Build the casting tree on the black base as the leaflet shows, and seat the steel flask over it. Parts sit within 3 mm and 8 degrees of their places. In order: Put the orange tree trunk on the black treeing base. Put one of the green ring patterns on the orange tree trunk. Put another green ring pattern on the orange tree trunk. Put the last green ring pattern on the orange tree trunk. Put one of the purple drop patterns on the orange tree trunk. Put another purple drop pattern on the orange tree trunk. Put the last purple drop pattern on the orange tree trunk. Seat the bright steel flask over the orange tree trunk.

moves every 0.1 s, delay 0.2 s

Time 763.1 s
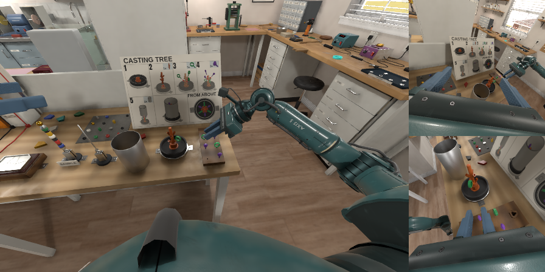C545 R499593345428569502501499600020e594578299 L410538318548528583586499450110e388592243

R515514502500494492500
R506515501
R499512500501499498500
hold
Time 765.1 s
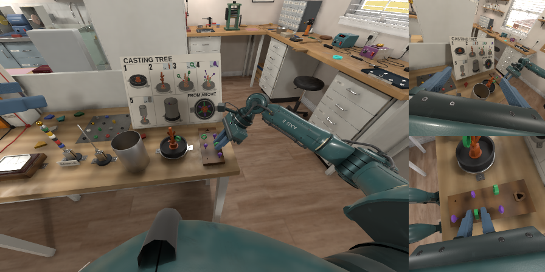C545 R507609346443582492485499599019e593578300 L410538318548528583586499450110e388592243

hold
hold
hold
hold
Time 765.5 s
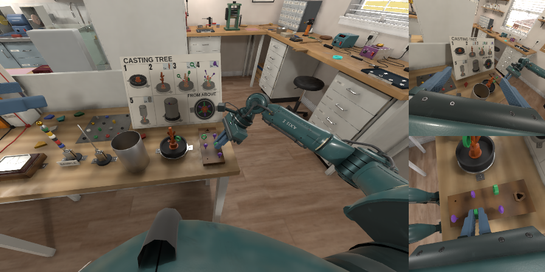C545 R507609346443582492485499599007e593578300 L410538318548528583586499450110e388592243

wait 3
R500493500
R500486501500501500500
R498482502500504498500
R494482504500508496500
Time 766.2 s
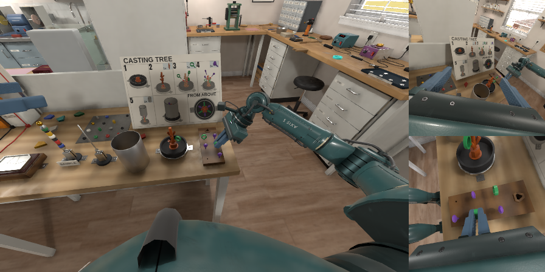C545 R507607346443582492485499599007e593578300 L410538318548528583586499450110e388592243

R488482506500514494500
R483484509500518492500
R479484510499523490500
R477485511498526488500
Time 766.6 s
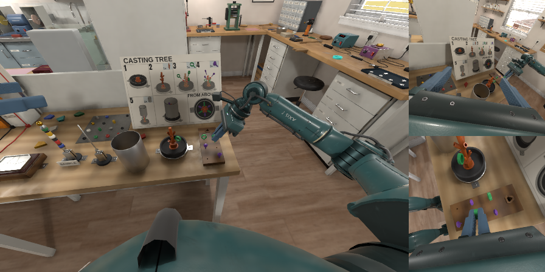C545 R503600348448586501501500600007e591575304 L410538318548528583586499450110e388592243

R475486512497530487500
R475489511495532487500e452488522
R474490510493533487500e447487519
R473492508492532488500e446482516
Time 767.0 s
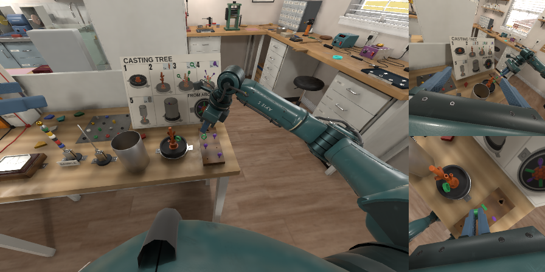C545 R493594353467594514539500592007e577570313 L410538318548528583587499450110e388592243

R472494508491532490500e450473514
R472496507490532491500e453467510
R471498506489531493500e451473504
R471500505489528495500e449481498
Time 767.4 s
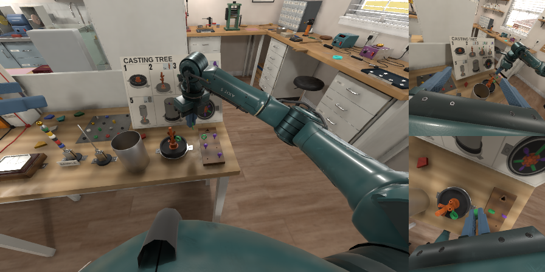C545 R481591356490599511577501564007e555562320 L410538318548528583587499450110e388592243

R473504503491524496500
R475506502492520498500
R480509499494516499500
R487510496496511499500
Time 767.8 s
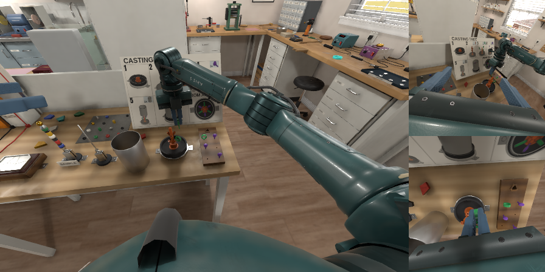C545 R469592358500600496596501529007e534552320 L410538318548528583587499450110e388592243

R493510495498506500500
R498509494499503500500
hold
hold
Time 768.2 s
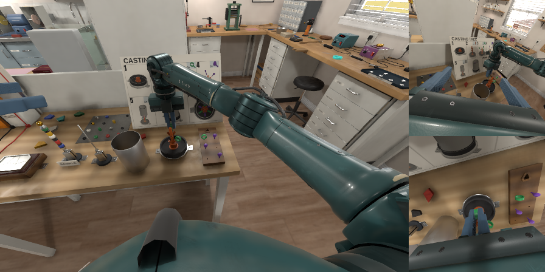C545 R464596356500600491599501515007e524551317 L410538318548528583586499450110e388592243

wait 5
R500501499
R500503498
R500504497500500501500
hold
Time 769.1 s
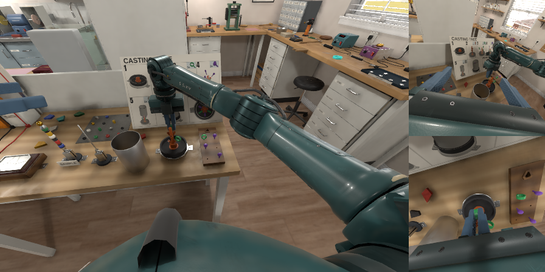C545 R464597355500600490599501514007e525552317 L410538318548528583586499450110e388592243

R500502498
R500502498
R501503498
R501503498
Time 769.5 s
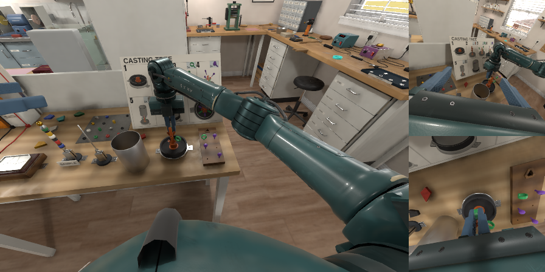C545 R464598354499600490599502514007e526554317 L410538318548528583586499450110e388592243

R500503498
R500503497
R500503497
R501503498
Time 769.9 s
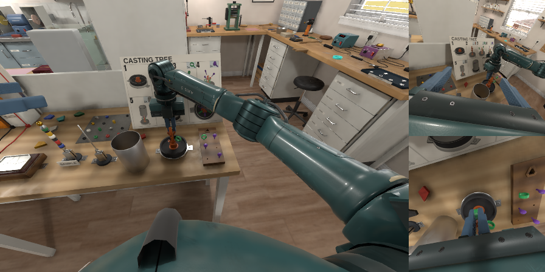C545 R464599353499600490599502514007e527555317 L410538318548528583586499450110e388592243

R500502499
hold
hold
hold
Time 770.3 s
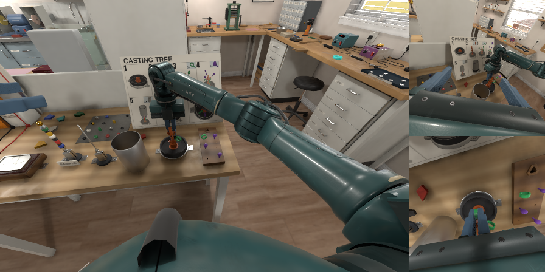C545 R465600353499600491599502514007e528556317 L410538318548528583586499450110e388592243

R500501499499500500510
hold
hold
hold
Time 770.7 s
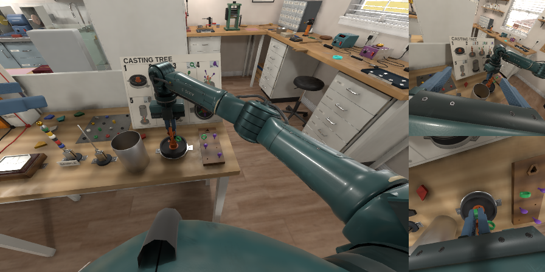C545 R465600352499599490599502514012e528556317 L410538318548528583586499450110e388592243

R500496501
R500489501
R502484501502497500500
R505484502503493500500
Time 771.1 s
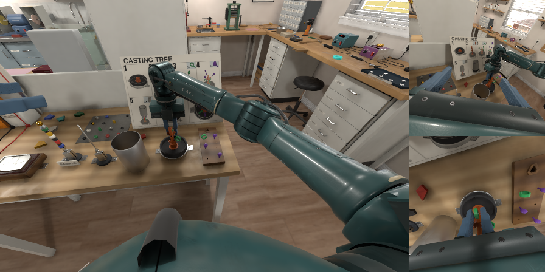C545 R465599352499599490599502514017e528556317 L410538318548528583586499450110e388592243

R510488504505488501500
R516492505508483502500
R520495505510478503500
R523498506511474505500
